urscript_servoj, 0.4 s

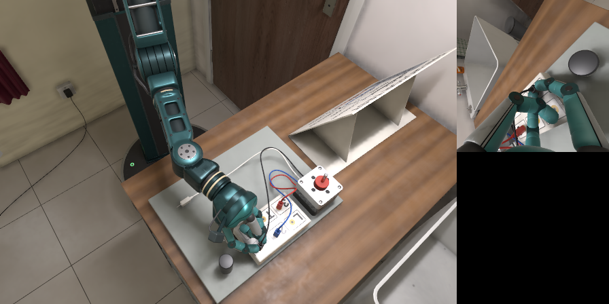R joints 5 18 69 86 -28 92, 676 49 927, 66 28 -69, -64 -27 -72, 21, tips 0 29 106, 11 7 149, -12 7 149. Torso joints 762. Base. Camera 820 -107 1607, -48 24 -84, 41 91 2
servoj([0.0868, 0.3156, 1.2116, 1.5026, -0.4830, 1.6134])
rq_move(220)
set_thumb([0.000, 0.029, 0.106])
set_index([0.011, 0.007, 0.149])
set_middle([-0.012, 0.007, 0.149])
set_torso([0.762])
set_base([0.000, 0.000, 0.0000])

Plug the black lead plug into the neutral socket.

servoj([0.0884, 0.3136, 1.2123, 1.5024, -0.4833, 1.6126])
rq_move(207)
set_thumb([0.000, 0.029, 0.105])
set_index([0.018, 0.011, 0.148])
set_middle([-0.019, 0.011, 0.148])
